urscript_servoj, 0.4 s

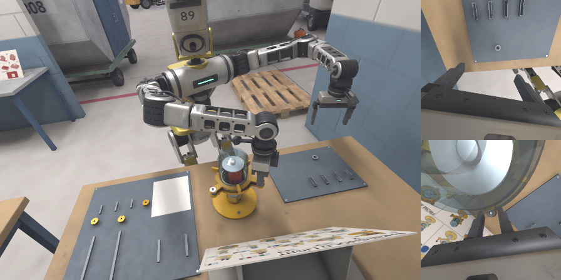R joints 104 11 -110 69 -71 80 12, 524 -44 148, 0 0 -100, -66 75 0, 29. L joints 111 60 -109 91 -79 89 -9, 466 347 178, 0 0 -100, -62 -79 0, 110. Torso joints 369. Base. Camera 850 -358 676, -71 33 -63, 49 87 -10
servoj([1.8162, 0.1933, -1.9113, 1.1970, -1.2378, 1.3954, 0.2069]) # right
rq_move(187) # right
servoj([1.9400, 1.0492, -1.9067, 1.5924, -1.3863, 1.5568, -0.1541]) # left
rq_move(0) # left
set_torso([0.369])
set_base([0.000, 0.000, 0.0000])

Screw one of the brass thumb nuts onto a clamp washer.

servoj([1.8666, 0.2017, -1.8958, 1.1955, -1.2051, 1.4408, 0.1963]) # right
set_base([0.000, 0.000, 0.0001])
